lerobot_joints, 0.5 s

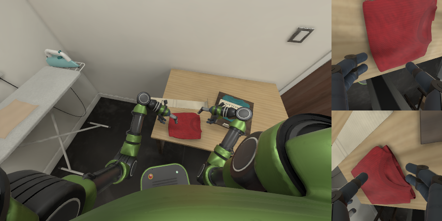R joints 43 -6 123 68 -102 114, 422 -322 90, 28 32 -90, -60 -67 -43, 69, tips 0 -44 145, 12 42 147, -12 43 146. L joints -22 12 102 68 -104 110, 420 -86 91, -19 -37 -91, -41 -81 42, 70, tips 0 44 146, 12 -43 147, -12 -43 147. Torso joints 576. Base. Camera 100 -11 767, 52 -8 -85, -15 -99 0
{"right_j1.pos": 43.2, "right_j2.pos": -5.8, "right_j3.pos": 122.8, "right_j4.pos": 68.3, "right_j5.pos": -102.2, "right_j6.pos": 114.4, "right_grip.pos": 55, "right_thumb_x.pos": 0.0, "right_thumb_y.pos": -43.9, "right_thumb_z.pos": 145.4, "right_index_x.pos": 11.5, "right_index_y.pos": 42.5, "right_index_z.pos": 146.7, "right_middle_x.pos": -11.5, "right_middle_y.pos": 42.5, "right_middle_z.pos": 146.5, "left_j1.pos": -22.0, "left_j2.pos": 12.0, "left_j3.pos": 102.2, "left_j4.pos": 68.5, "left_j5.pos": -104.3, "left_j6.pos": 110.3, "left_grip.pos": 56, "left_thumb_x.pos": 0.0, "left_thumb_y.pos": 44.3, "left_thumb_z.pos": 145.7, "left_index_x.pos": 11.5, "left_index_y.pos": -42.9, "left_index_z.pos": 146.6, "left_middle_x.pos": -11.5, "left_middle_y.pos": -43.0, "left_middle_z.pos": 146.6, "t1.pos": 575.8, "forward.pos": 0.0, "left.pos": 0.0, "turn_left.pos": 0.0}

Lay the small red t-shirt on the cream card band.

{"right_j1.pos": 43.1, "right_j2.pos": -7.3, "right_j3.pos": 120.7, "right_j4.pos": 67.2, "right_j5.pos": -100.8, "right_j6.pos": 110.8, "right_grip.pos": 55, "right_thumb_x.pos": 0.0, "right_thumb_y.pos": -44.4, "right_thumb_z.pos": 145.4, "right_index_x.pos": 11.5, "right_index_y.pos": 42.5, "right_index_z.pos": 146.8, "right_middle_x.pos": -11.5, "right_middle_y.pos": 42.1, "right_middle_z.pos": 146.5, "left_j1.pos": -22.0, "left_j2.pos": 10.8, "left_j3.pos": 100.1, "left_j4.pos": 67.7, "left_j5.pos": -103.0, "left_j6.pos": 107.0, "left_grip.pos": 56, "left_thumb_x.pos": 0.0, "left_thumb_y.pos": 44.7, "left_thumb_z.pos": 145.7, "left_index_x.pos": 11.5, "left_index_y.pos": -43.5, "left_index_z.pos": 146.6, "left_middle_x.pos": -11.5, "left_middle_y.pos": -43.5, "left_middle_z.pos": 146.6, "t1.pos": 575.9, "forward.pos": -0.1, "left.pos": -0.1, "turn_left.pos": 0.0}
